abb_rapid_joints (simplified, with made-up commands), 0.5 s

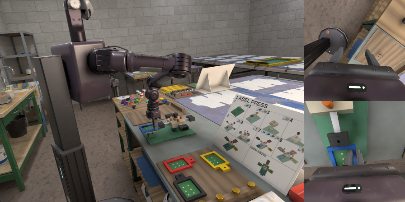R joints 80 47 -111 118 -68 -20 4, 348 -170 81, 2 -1 -100, -42 -91 0, 11. L joints 124 70 -133 130 -75 2 59, 356 288 212, 0 0 -100, 100 5 0, 70. Torso joints 813. Base. Camera -350 -961 575, 63 72 -29, 73 -67 -9
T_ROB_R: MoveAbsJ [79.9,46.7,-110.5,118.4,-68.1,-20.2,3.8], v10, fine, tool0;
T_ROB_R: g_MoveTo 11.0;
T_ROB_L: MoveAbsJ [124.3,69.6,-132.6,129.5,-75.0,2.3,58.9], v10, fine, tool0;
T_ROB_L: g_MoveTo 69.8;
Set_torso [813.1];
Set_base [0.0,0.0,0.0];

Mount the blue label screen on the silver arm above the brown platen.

T_ROB_R: MoveAbsJ [79.9,46.5,-110.6,118.4,-68.3,-20.4,4.0], v10, fine, tool0;
T_ROB_R: g_MoveTo 26.5;
T_ROB_L: g_MoveTo 70.3;
Set_base [0.0,-0.1,0.0];
